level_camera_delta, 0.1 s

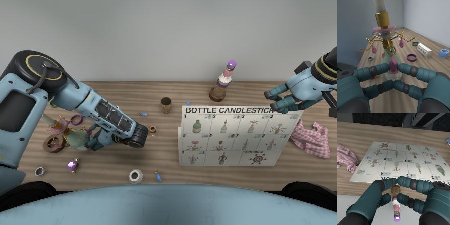R 319 350 213, 0 100 0, -100 0 -9, 0, tips 1 1 132, 19 13 106, -19 13 106, -19 -13 105. L -318 547 213, -94 30 15, 20 13 97, 14, tips 18 15 108, 19 -15 108, -19 -6 108, -19 6 108. Base. Head 0 60. Camera 680, 0 87 50, 100 0 0

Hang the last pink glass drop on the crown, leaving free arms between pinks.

R500500500t500500501i500500500m500500501r500500500 L486509500501499501486t500498499i500504498m500502499r500498499 B500500500 E500500
